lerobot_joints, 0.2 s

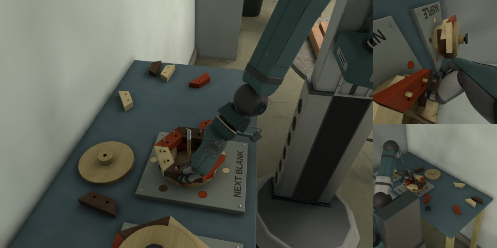R joints 53 50 108 -26 -55, 407 -494 77, -18 -59 -79, 98 -21 -7, 17, tips 15 25 124, 17 70 125, 7 45 63. Torso joints 759. Base. Camera 848 -402 631, -73 -15 -66, -19 98 -1
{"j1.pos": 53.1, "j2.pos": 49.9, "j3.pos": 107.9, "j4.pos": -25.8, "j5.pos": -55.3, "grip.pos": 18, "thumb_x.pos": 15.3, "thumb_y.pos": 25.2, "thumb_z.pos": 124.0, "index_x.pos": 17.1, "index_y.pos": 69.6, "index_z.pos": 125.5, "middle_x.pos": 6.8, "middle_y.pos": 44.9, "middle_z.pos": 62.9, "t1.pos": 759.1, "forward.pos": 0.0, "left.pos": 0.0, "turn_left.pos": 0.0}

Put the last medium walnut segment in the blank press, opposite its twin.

{"j1.pos": 53.1, "j2.pos": 50.6, "j3.pos": 108.0, "j4.pos": -26.8, "j5.pos": -55.3, "grip.pos": 2, "thumb_x.pos": 20.7, "thumb_y.pos": 49.1, "thumb_z.pos": 117.0, "index_x.pos": 19.4, "index_y.pos": 43.3, "index_z.pos": 116.1, "middle_x.pos": 6.8, "middle_y.pos": 44.9, "middle_z.pos": 62.8, "t1.pos": 759.0, "forward.pos": 0.1, "left.pos": 0.0, "turn_left.pos": 0.0}
